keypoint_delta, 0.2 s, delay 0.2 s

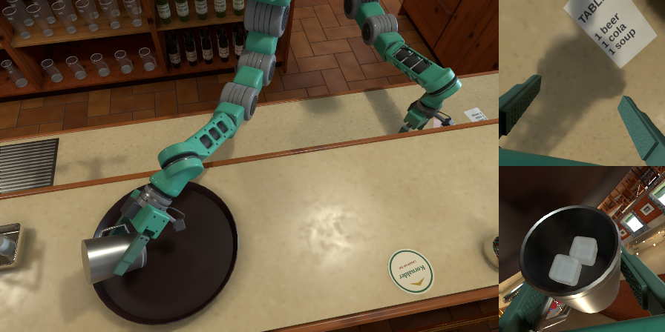R -286 709 202, -57 36 -73, 57 -47 -68, 80. L 562 976 718, 0 100 0, -83 0 -56, 104. Base. Camera 1029, 0 86 51, 100 0 0

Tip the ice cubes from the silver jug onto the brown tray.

R512506509493460479492465503 L501500501501500500501500500 B500500500
